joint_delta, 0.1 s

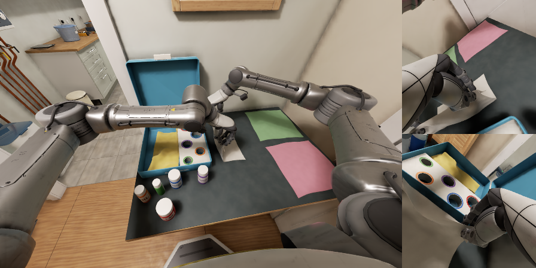R joints 66 59 -58 99 105 -63 -42, 656 -186 100, 7 -2 -100, 4 100 -1, 0, tips 17 39 134, 25 54 135, 6 53 136, -11 51 132. L joints 80 25 -73 114 74 -54 14, 476 -184 113, 0 -2 -100, 3 100 -2, 0, tips 18 -45 132, 24 -61 135, 7 -57 136, -11 -53 131. Torso joints 693. Base. Head -12 46. Camera 136 -18 543, 68 -14 -72, -20 -98 0

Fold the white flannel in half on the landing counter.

R500489491506480509515500t502519493i497490496m500492496r500500500 L481513498512487515489500t501485494i499510496m499509495r500500500 B500500500
